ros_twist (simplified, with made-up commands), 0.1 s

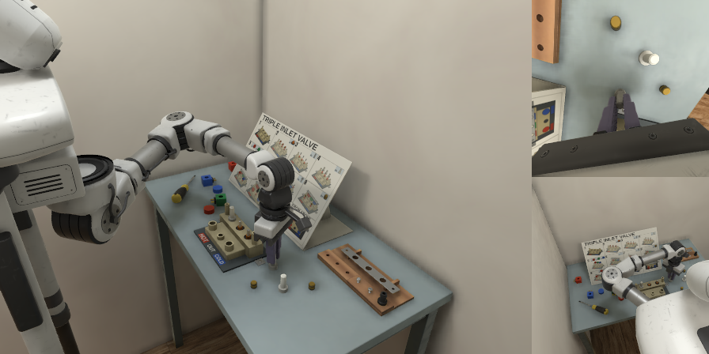R 609 -129 36, -1 0 -100, -86 -50 1, 12. Base. Camera 208 -750 646, 46 75 -47, 86 -51 1

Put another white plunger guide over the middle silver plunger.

twist: {linear: {x: 0.000, y: 0.000, z: 0.060}, angular: {x: 0.00, y: 0.00, z: 0.00}}
gripper: {position: 0.007}
cmd_vel: {linear: {x: 0.000, y: 0.000}, angular: {z: 0.00}}
